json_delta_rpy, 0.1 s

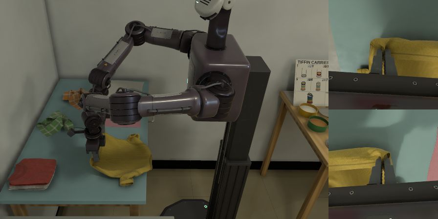R 520 -94 958, 0 0 -100, 0 -100 0, 4. L 520 97 958, 0 0 -100, 0 -100 0, 3. Base. Camera 292 1037 1868, -5 -82 -57, -100 3 4

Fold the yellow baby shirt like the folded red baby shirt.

{"right": {"position": {"x": 9.3, "y": 0.0, "z": -6.1}, "grip": 0.05}, "left": {"position": {"x": 9.3, "y": -0.4, "z": -5.7}, "grip": 0.00}}
